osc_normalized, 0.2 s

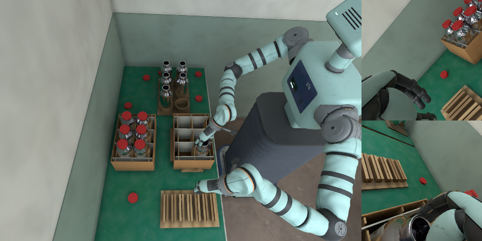R 461 127 189, -2 2 -100, 88 48 -1, 33, tips 11 13 104, 19 59 105, 3 59 105. L 502 376 311, 0 1 -100, -100 0 0, 16, tips 12 -26 105, 20 -54 105, 5 -54 106. Base. Camera 640 567 1086, -7 -54 -84, -100 3 6

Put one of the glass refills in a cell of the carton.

[0.000, 0.000, 0.000, 0.000, 0.000, 0.000, 0.54, -0.018, -0.118, 0.074, -0.003, 0.059, 0.026, -0.001, 0.055, 0.031, 0.000, 0.000, 0.000, 0.000, 0.000, 0.000, 0.62, 0.000, 0.000, 0.000, 0.000, 0.000, 0.000, 0.000, 0.000, 0.000, 0.000, 0.000, 0.000]
